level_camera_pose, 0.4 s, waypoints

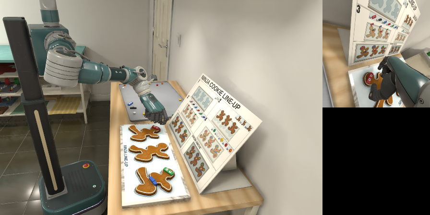R 0 499 802, -1 100 0, 79 1 -61, 30, tips 16 16 107, 16 78 108, 6 44 74, -10 41 64, -22 40 58. Base. Camera 554, 2 46 89, 100 -5 0
R500625450499600500579501439030t500500500i500500500m500500500r500500500l500500500 B500500500

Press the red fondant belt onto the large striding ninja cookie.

R500618454499600500578501438021t501508499i501492499m500500498
